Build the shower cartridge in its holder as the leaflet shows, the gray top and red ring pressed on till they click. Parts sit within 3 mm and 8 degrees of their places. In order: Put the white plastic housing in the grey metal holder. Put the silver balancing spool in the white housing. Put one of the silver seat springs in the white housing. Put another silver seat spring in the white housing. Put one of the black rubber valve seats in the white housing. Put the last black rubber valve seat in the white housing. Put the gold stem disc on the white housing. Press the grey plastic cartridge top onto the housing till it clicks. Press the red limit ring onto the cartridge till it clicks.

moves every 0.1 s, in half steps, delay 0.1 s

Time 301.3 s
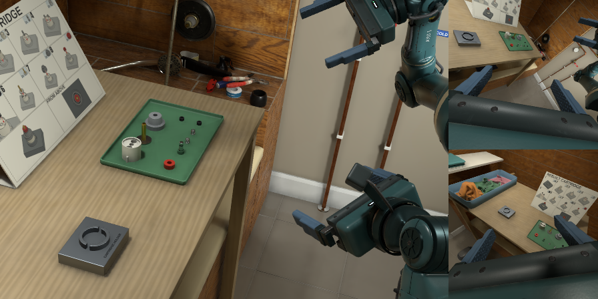C535 R550628516411542483466464587110e620668559 L548647431465539585580465549110e569692348

hold
B505500502
B518499509
B533499517
B546498523
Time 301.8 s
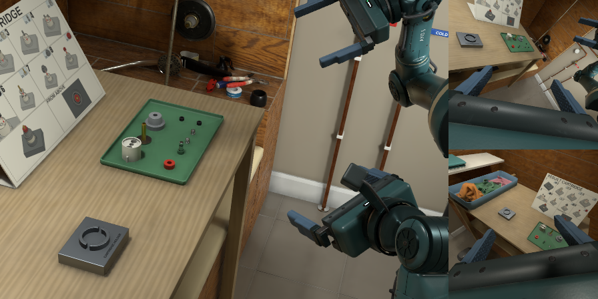C535 R542627514411542480464464586110e610669559 L542647429463539584579465551110e564692347

B552498525
B550498524
B540499520
B525499513
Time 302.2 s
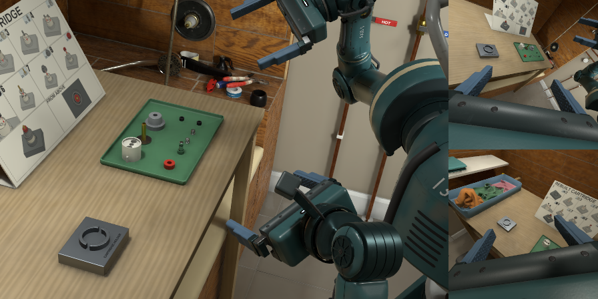C535 R517628509413542475458464583110e586668558 L522648424458539582575465556110e552692344

hold
hold
hold
hold
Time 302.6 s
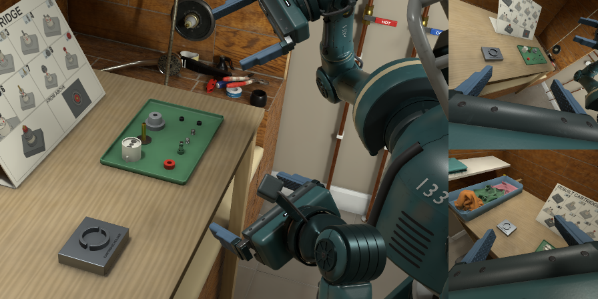C535 R512627507413542473457464583110e577668557 L519647422457539581575465557110e548692342

hold
hold
hold
R491514508499504496500
R479532519498506493500
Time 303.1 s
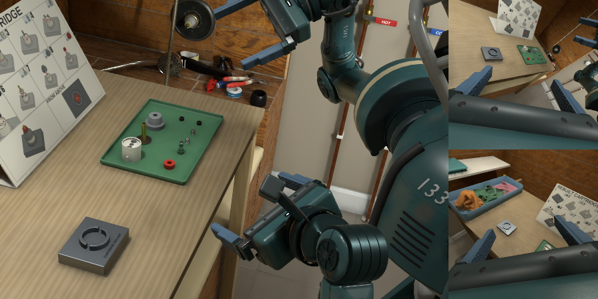C535 R512628507413542473457464583110e577668557 L519647422457539581574465557110e548692342

R467552531496512486500
R459568543494516481496
R453576548492518479500
R450580549492518479492
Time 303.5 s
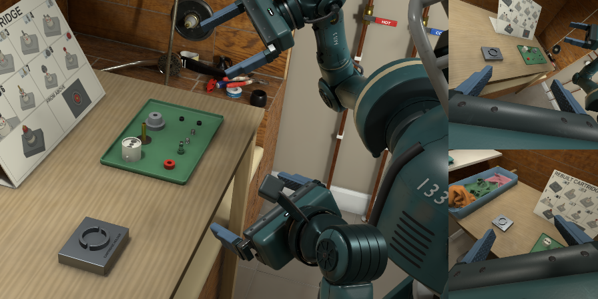C535 R504640515416551480462472588106e580675555 L519647422457539581574465557110e548692342

R453578548495520477500
R453578548495520477494
R453578548494520479500
R453580548494518479494
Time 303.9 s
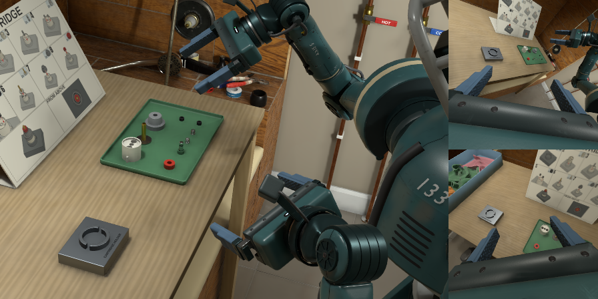C535 R494657525424564488471482594094e582677554 L519647422457539581574465557110e548692342

R454580546494518479500
R454580546494520479494
R454580544492520479500
R455578542492518479500e481462515
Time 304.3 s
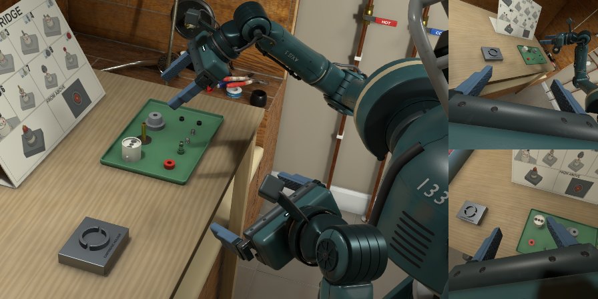C535 R484674535434575495482491598082e581673556 L519647422457539581574465557110e548692342

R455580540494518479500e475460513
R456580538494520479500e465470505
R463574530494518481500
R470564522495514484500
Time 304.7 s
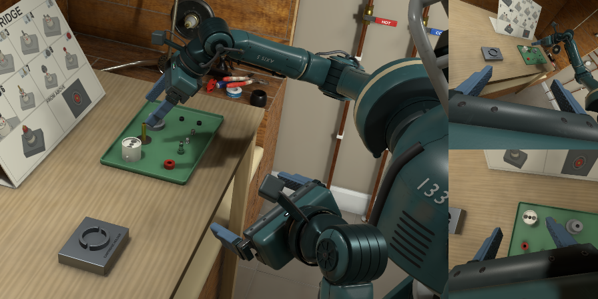C535 R475692544446584499495498600082e574667557 L519647422457539581574465557110e548692342

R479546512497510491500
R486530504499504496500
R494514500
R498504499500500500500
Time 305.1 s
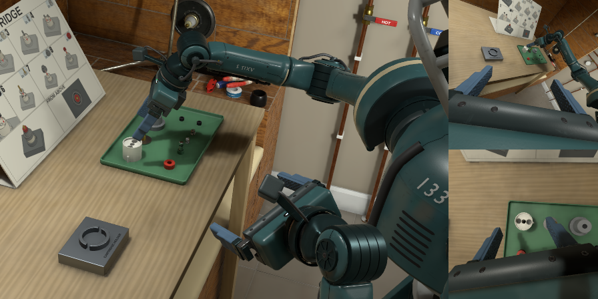C535 R471701546452588500501500600082e569670555 L519647422457539581574465557110e548692342

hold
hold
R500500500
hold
